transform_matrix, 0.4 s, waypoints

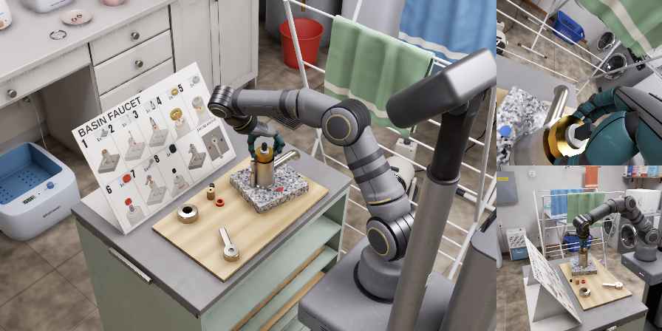R 486 -58 148, 1 0 -100, -59 -81 0, 44, tips 11 12 105, 20 68 105, 5 68 105. Base. Camera -319 912 1212, 50 -56 -66, -75 -66 0
matrix: 0.808 -0.589 0.006 0.486 -0.589 -0.808 0.000 -0.058 0.005 -0.003 -1.000 0.148; gripper: 0.044; thumb: 0.011 0.012 0.105; index: 0.020 0.068 0.105; middle: 0.005 0.068 0.105
base: 0.000 0.000 0.000

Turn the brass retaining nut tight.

matrix: 0.978 -0.210 -0.006 0.489 -0.210 -0.978 -0.001 -0.062 -0.005 0.002 -1.000 0.149; gripper: 0.054; thumb: 0.012 0.004 0.104; index: 0.020 0.075 0.105; middle: 0.005 0.075 0.105
